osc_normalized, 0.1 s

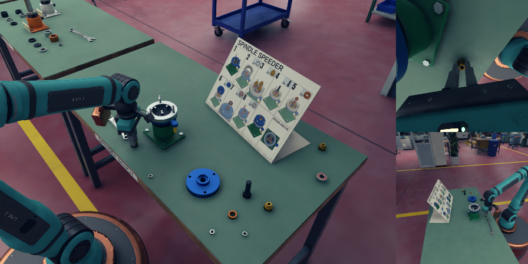R 395 126 28, 0 0 -100, -71 -70 0, 15. Camera 118 -678 789, 43 61 -66, 82 -58 -1

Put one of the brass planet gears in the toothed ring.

[0.003, 0.000, 0.075, 0.000, 0.001, -0.007, 0.83]
